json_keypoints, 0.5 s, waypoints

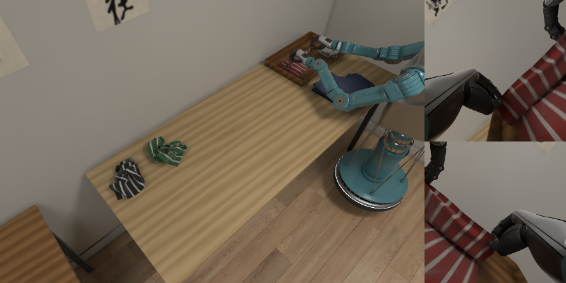R 744 -82 94, 66 4 -75, 75 4 66, 0, tips 17 43 122, 21 59 125, 5 57 125. L 745 127 94, 65 -6 -76, -76 7 -65, 0, tips 17 -42 122, 21 -57 125, 4 -56 124. Base. Camera -86 1547 1223, 47 -41 -78, -67 -74 -2
{"right": {"points": [665.6, -86.4, 184.0, 736.9, -82.0, 87.0, 751.9, -81.1, 100.1], "thumb": [17.3, 43.4, 121.7], "index": [21.1, 58.5, 124.5], "middle": [4.6, 57.5, 124.7]}, "left": {"points": [667.5, 134.2, 184.7, 737.7, 127.4, 87.1, 752.9, 126.0, 100.1], "thumb": [16.7, -42.4, 122.2], "index": [20.7, -56.7, 124.6], "middle": [4.2, -56.2, 124.0]}, "base": [0.0, 0.0, 0.000]}

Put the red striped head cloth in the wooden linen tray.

{"right": {"points": [635.9, -82.4, 157.3, 699.6, -81.9, 55.1, 715.7, -81.6, 67.1], "thumb": [17.5, 55.1, 116.8], "index": [20.5, 48.4, 120.5], "middle": [4.7, 52.5, 122.4]}, "left": {"points": [636.8, 130.8, 156.8, 699.8, 127.3, 54.2, 715.9, 126.6, 66.1], "thumb": [17.1, -54.5, 117.4], "index": [20.8, -47.6, 120.9], "middle": [4.4, -52.5, 122.3]}, "base": [-0.1, -0.2, 0.000]}
